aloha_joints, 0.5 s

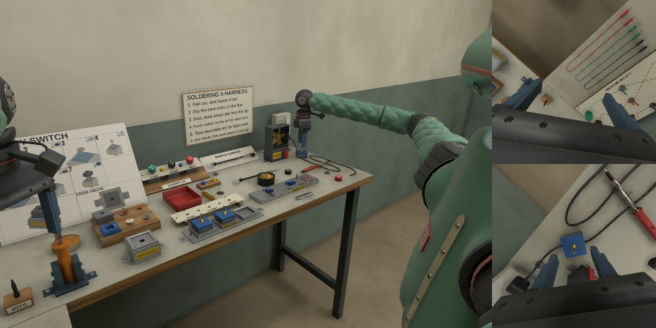R joints 111 98 -102 89 87 -98 -32, 527 -898 75, 0 0 -100, -39 92 0, 58. L joints 117 53 -101 101 108 -98 48, 754 311 262, 0 0 -100, 0 100 0, 110. Torso joints 508. Base. Camera 324 563 535, 30 -88 -37, -95 -31 -1
[2.046, 0.929, -1.754, 1.763, 1.882, -1.710, 0.830, 1.00, 1.937, 1.709, -1.782, 1.554, 1.518, -1.714, -0.551, 0.53, 0.508, 0.000, 0.000, 0.000]

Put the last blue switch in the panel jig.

[2.046, 0.929, -1.754, 1.763, 1.882, -1.710, 0.830, 1.00, 1.945, 1.718, -1.862, 1.557, 1.516, -1.643, -0.560, 0.53, 0.507, 0.000, 0.000, 0.000]
